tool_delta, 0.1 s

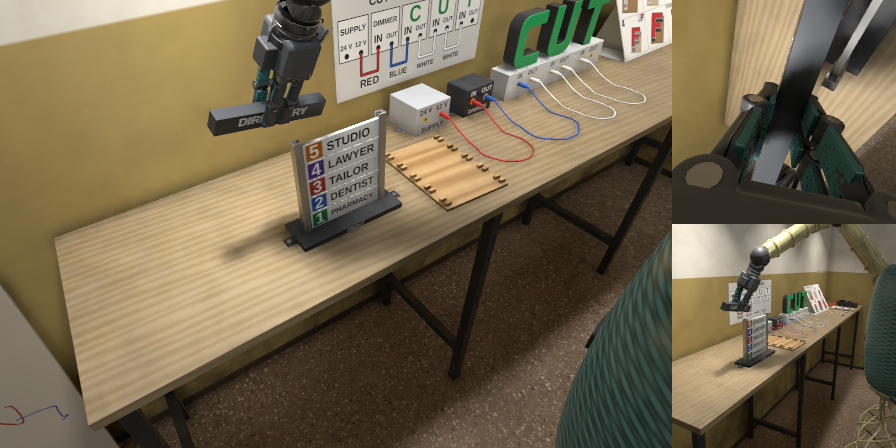R -125 322 665, -38 90 20, 52 39 -76, 24. Base. Camera 613, -3 66 75, 100 5 0

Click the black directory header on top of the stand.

R549508487487508503477
